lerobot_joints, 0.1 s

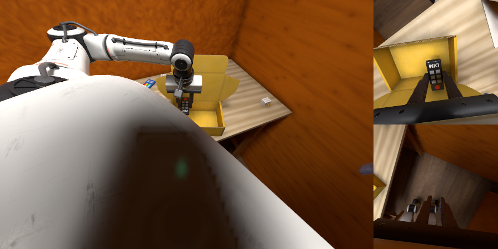R joints 110 36 -95 97 -73 95 66, 461 -157 1073, 0 0 -100, -9 -100 0, 24. L joints 65 80 -72 127 70 -88 96, 376 377 917, 14 15 -98, -75 67 0, 41. Torso joints 389. Base. Head 50 55. Camera 116 55 1347, 37 44 -82, 77 -64 0
{"right_j1.pos": 110.0, "right_j2.pos": 36.0, "right_j3.pos": -95.2, "right_j4.pos": 96.5, "right_j5.pos": -73.2, "right_j6.pos": 94.7, "right_j7.pos": 65.7, "right_grip.pos": 19, "left_j1.pos": 64.7, "left_j2.pos": 79.5, "left_j3.pos": -72.0, "left_j4.pos": 127.0, "left_j5.pos": 70.2, "left_j6.pos": -88.2, "left_j7.pos": 95.7, "left_grip.pos": 32, "t1.pos": 388.9, "forward.pos": 0.0, "left.pos": 0.0, "turn_left.pos": 0.0, "pan.pos": 49.9, "tilt.pos": 55.1}

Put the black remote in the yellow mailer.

{"right_j1.pos": 110.0, "right_j2.pos": 36.0, "right_j3.pos": -95.2, "right_j4.pos": 96.5, "right_j5.pos": -73.3, "right_j6.pos": 94.7, "right_j7.pos": 65.7, "right_grip.pos": 19, "left_j1.pos": 63.7, "left_j2.pos": 78.7, "left_j3.pos": -77.7, "left_j4.pos": 125.6, "left_j5.pos": 65.9, "left_j6.pos": -83.1, "left_j7.pos": 96.9, "left_grip.pos": 27, "t1.pos": 389.2, "forward.pos": 0.3, "left.pos": 0.2, "turn_left.pos": 0.0, "pan.pos": 49.9, "tilt.pos": 55.1}
